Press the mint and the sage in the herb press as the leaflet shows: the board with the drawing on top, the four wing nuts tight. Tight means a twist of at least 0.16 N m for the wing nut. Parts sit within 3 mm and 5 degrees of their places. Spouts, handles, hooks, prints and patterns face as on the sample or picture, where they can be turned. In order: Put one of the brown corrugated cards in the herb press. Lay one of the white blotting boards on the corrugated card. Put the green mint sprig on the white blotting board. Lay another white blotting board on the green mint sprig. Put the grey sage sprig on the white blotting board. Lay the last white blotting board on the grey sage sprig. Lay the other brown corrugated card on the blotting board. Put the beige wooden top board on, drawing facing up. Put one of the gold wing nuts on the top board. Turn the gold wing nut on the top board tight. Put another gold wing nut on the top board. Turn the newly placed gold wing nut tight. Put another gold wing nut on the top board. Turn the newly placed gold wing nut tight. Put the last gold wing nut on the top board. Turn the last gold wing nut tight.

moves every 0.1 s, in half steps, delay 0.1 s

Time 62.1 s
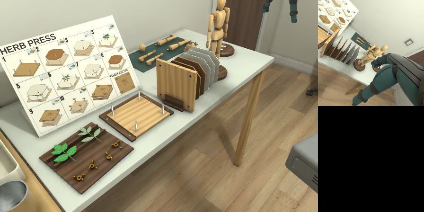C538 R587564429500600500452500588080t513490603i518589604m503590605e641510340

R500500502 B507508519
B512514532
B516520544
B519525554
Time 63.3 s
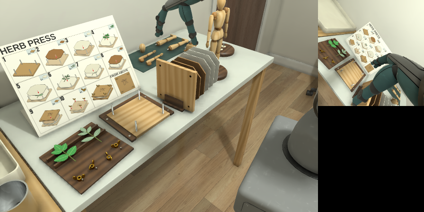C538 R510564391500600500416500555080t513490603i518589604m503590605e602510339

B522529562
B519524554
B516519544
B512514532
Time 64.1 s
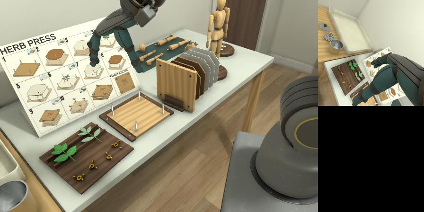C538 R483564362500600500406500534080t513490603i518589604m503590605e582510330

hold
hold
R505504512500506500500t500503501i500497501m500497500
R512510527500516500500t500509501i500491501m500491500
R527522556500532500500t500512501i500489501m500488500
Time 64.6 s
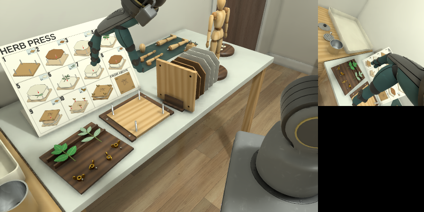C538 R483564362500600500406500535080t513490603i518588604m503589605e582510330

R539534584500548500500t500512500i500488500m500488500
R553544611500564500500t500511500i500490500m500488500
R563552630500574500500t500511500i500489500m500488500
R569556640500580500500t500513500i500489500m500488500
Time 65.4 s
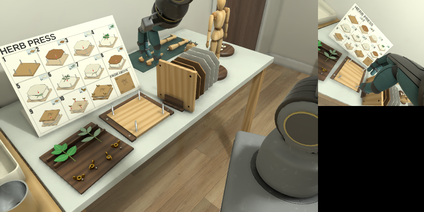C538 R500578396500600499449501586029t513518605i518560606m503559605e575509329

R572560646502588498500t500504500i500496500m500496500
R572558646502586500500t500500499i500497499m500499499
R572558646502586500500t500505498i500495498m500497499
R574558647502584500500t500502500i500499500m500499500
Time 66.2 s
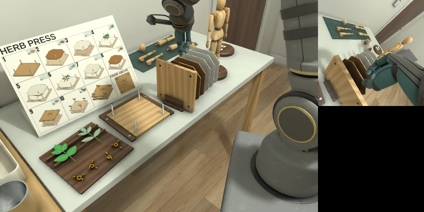C538 R523596442500600499541501591012t513527604i518551605m503552605e554515359

R527524556502534498500
R515512531
R507506515502508500500
hold
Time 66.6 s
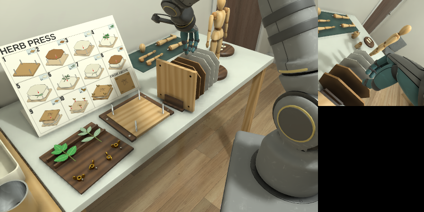C538 R529601454500600499561500580013t513527605i518552606m503552605e549522368

hold
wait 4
R498498502
hold
hold
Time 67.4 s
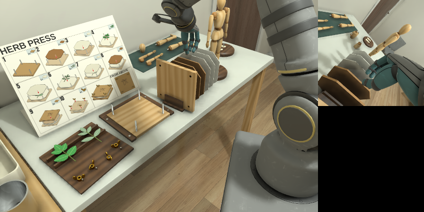C538 R529601454500600500561500579013t513527605i518552606m503552605e549522369

hold
R500502500
R500508500
R498518498500502500500
R498526498
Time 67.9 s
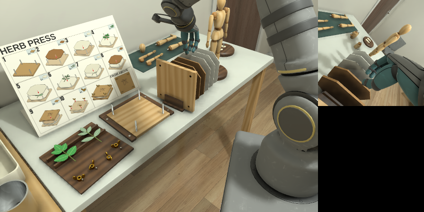C538 R529602454500600500561500579013t513527605i518552606m503552605e549522369

R498536498
R498540498
R498540498
R498534498498502500500
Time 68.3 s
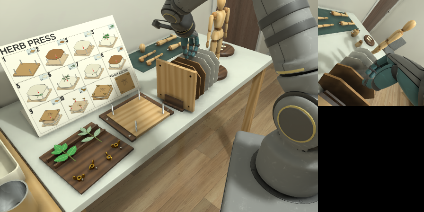C538 R529607454500600500562500578013t513527605i518552606m503552605e547524370

R500524498
R500516498
R500508500
hold
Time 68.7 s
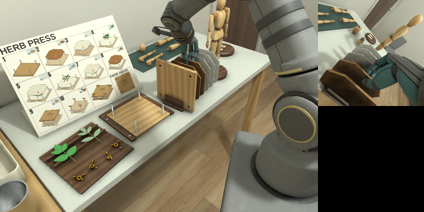C538 R529611454500600499563500578013t513527605i518552606m503552605e546525371

hold
hold
Rt500506500i500494500m500495500
hold
Rt500506500i500493500m500495500
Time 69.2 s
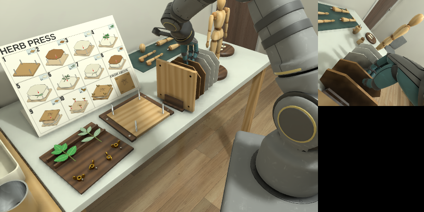C538 R529612454500600499563500578008t513529605i518549606m503550605e546526372

Rt500505500i500493500m500495500
Rt500502500i500496500m500495500
Rt500505498i500496498m500499499
Rt501512496i499493497m500498498
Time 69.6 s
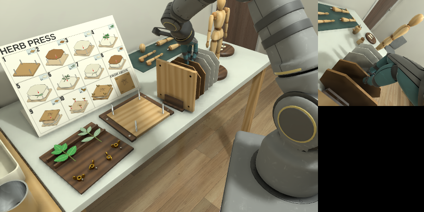C538 R529612454500600499563500578001t513531605i518544606m503545606e546525372

Rt502518492i499490495m500497497
Ri499489495m500496498
Rt502517493i499488495m500495498
hold
R500492500
R500484500
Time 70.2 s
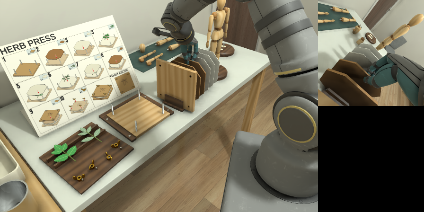C538 R529612454500600499563500578000t513533604i519544606m503545605e546526372

R500468500502500500500
R498452500
R500430498506500504500
R500412498509502511500
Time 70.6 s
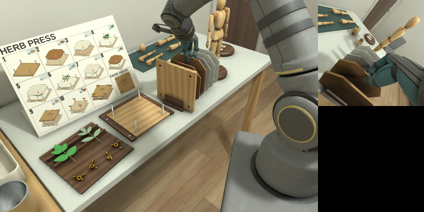C538 R529608454500600500563500578000t513533604i520544606m503545605e547524370

R504388498520510526500
R508372501529516539500
R510362501536524549500
R510364499536528555500
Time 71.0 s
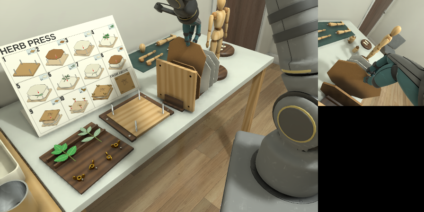C538 R529591454489599509566500575000t513533604i520544606m503546605e552517363

R501386490529530561500
R490414479519530564500i497488495m501494497
R477454464510532569500
R466488453502532574500
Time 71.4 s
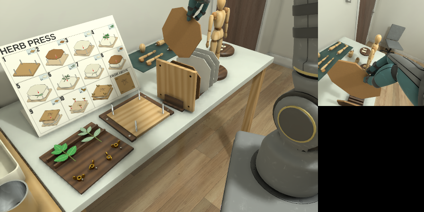C538 R529572453461587530576511565000t513533604i519544606m503545605e561511351

R457526438493534582500
R448556425485534583500
R439584417475536580500
R431604414470538576500
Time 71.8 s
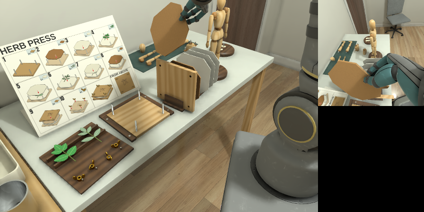C538 R521572444434564539574546550000t512533604i518544606m503545605e566509343

R427618414464538567500
R429626416465536559500
R434624422465534553500
R442616431468534546500
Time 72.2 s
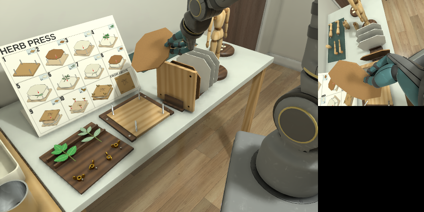C538 R509589431421542545556579525000t512533604i518544606m503545605e565509343

R454592444469534532500
R464568453468532517500
R469550459467530507500
R471542461464532501500
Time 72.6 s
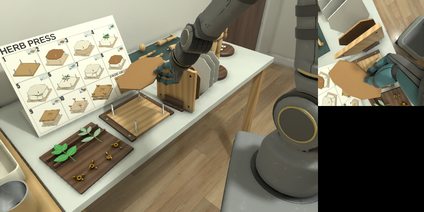C538 R501606421423534553540591500000t512533604i518544606m503545605e559511349

R473536462460534497500
R477530464462534493500
R482522472471528492500
R488514481480518494500
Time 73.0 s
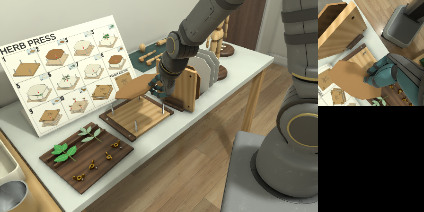C538 R497613414433546558538589474000t512533604i518544606m503545605e551513348

R493506491490510497500
hold
hold
hold
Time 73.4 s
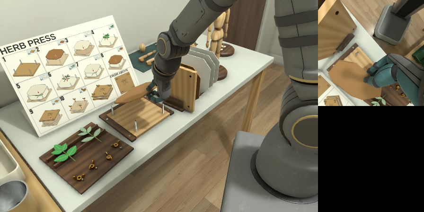C538 R496615412439553560538585463000t512533604i518544606m503545605e548514348

R500500500
R500502500
R498506502
R496514502
R494526503498502502500e475512510
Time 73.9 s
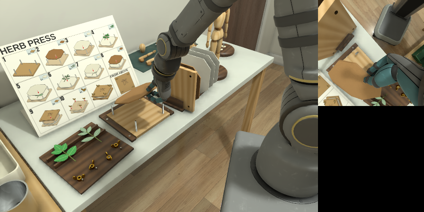C538 R496615412439553560538585463000t512533604i518544606m503545605e548514348

R492540505
R489554507496504504500
R487564507496504504500
R490566505
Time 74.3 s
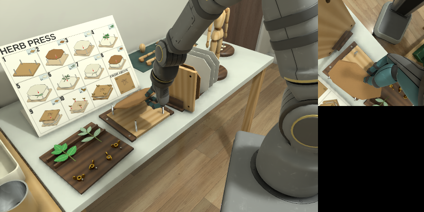C538 R494622413440553560536585462000t512533604i518544606m503545605e544516350

R494562501498504502500
R500554496
R504548494
R507544493
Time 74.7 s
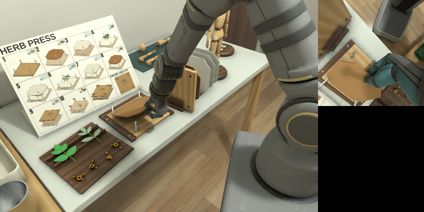C538 R493632413440553560535585460000t512533604i518544606m503545605e539521357

R506540495
R506538495
R504532494
R504526496
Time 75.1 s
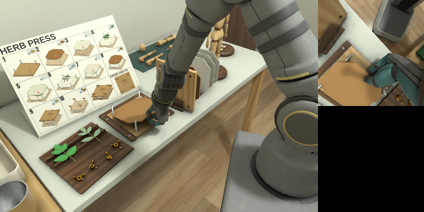C538 R494638412440553560534585460000t512533604i518544606m503546605e538524362

R502518498
hold
R500504500
Rt503516494
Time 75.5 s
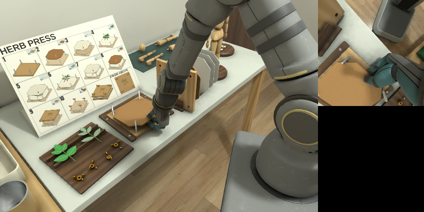C538 R495641412440553560534585460000t512533604i518545606m503546606e538525365

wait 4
R502502500
hold
hold
hold
Rt503512496i499490496m500495497
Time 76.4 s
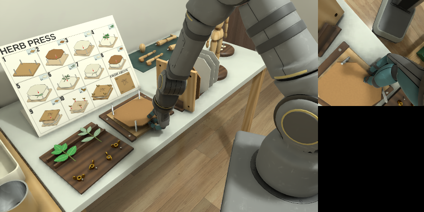C538 R495641411440553560534585460000t512533604i517545606m503546606e539525366

Rt501504499i500497499m500498499
Rt500499500i500501500m500501500
Rt500499500i500501500m500501500
Rt500498500i500501500m500502500
Rt500498500i500502500m500503500
Rt500494500i500508500m500507500
Rt500494500i500506499m500508500
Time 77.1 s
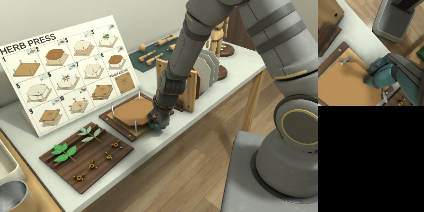C538 R495641411440553560534585460004t512530605i518547606m503546605e539525366

Ri500504499m500509501
R500502500t501499500m500510502
Rt501501500i500499500m500511502
Ri500499500m500511503
R502504498t500501500m500512503
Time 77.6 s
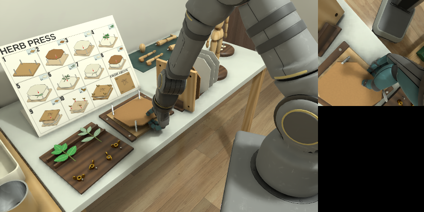C538 R495641412440553560534585460012t513526605i518552605m504548603e538525365

R511504491m500513504
R517504483m500514504
R520504482m500514505
R513502487m500510503
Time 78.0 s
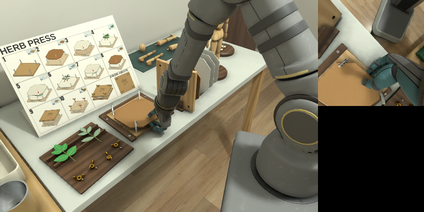C538 R497641410440553560534585459014t513526605i518552605m504554605e539525366

R504502496
R496502504m500505502
R493502507m500497500
R496500506m500494499
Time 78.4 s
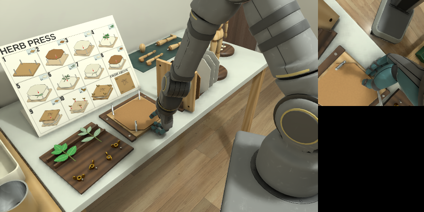C538 R497642409440553560535585460017t513526605i518552605m504561607e541524366

R504492496m500493499
R513478487m500492498
R520456482m500492498
R522438480m500497499
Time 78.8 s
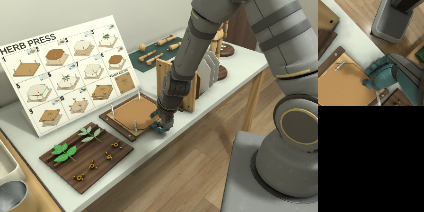C538 R499640408440553560535585460013t513526605i518552605m504553606e541524365

R518434481
R513440485m500501500
R511454489
R506468495
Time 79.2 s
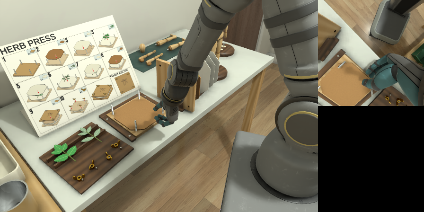C538 R501630405440553560535585460013t513526605i518552605m504552605e545517355

hold
hold
hold
hold
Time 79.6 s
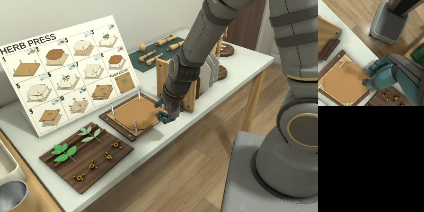C538 R502627404440553560535585460013t513526605i518552605m504552605e547515351

R500504502
R498512504
R493526507
R489538509
R487552513
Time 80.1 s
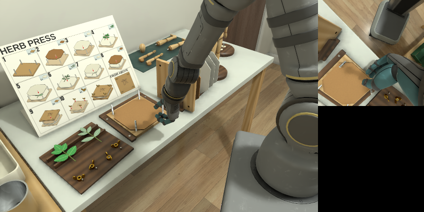C538 R502629405440553560535585460013t513526605i518552605m504552605e546516353

R485560515
R482556519
R480546518
R483530517
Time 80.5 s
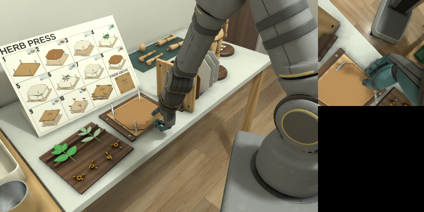C538 R499638408440553560535585460013t513526605i518552605m504552605e542521362

R485516515
R489506511
R496500504
R506488495
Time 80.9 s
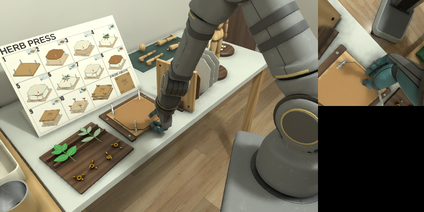C538 R497641410440553560535585460013t513526605i518552605m504552605e540525366

R517474483
R522454480
R522440478
R518436481
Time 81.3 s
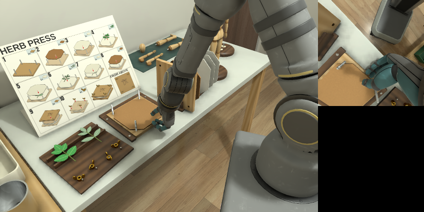C538 R499637408440553560535585460013t513526605i518552605m504552605e542522363

R513442485
R509456491
R506470495
R504484496
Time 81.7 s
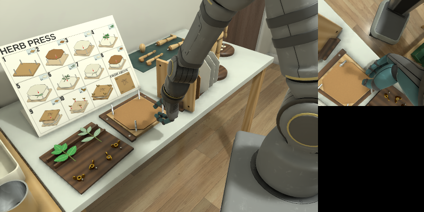C538 R501628405440553560534585460013t513526605i518552605m504552605e546516352

hold
hold
hold
R501490508500494496500
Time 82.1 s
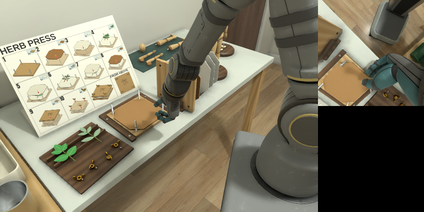C538 R502626405440553560535585460013t513526605i518552605m504552605e547515350

R506478519501486490500
R517456536502470478500e513492487
R528438552503454466500e519492488
R538418571504440454500
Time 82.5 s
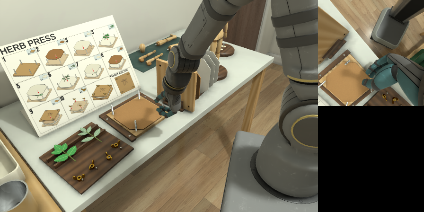C538 R503622408438557554544582464013t513526605i518552605m504552605e547514349

R545406584504430446500
R548402592505424442500
R550406597505422440500
R552418601505420440500
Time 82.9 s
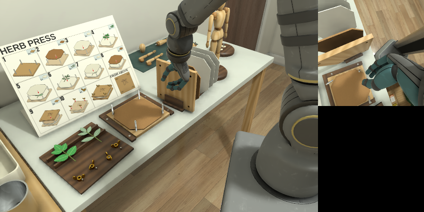C538 R510608420440574531575565490013t513526605i518552605m504552605e550513348

R554434603505420440500
R555452607505420440500
R555470609505420440500
R557488611505420440500
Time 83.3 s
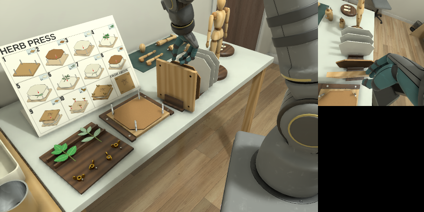C538 R520598436459591510588537529013t513526605i518552605m504552605e546516354

R557504611505422442500
R552514603504428448500
R547518590504438456500
R535516567503454468500
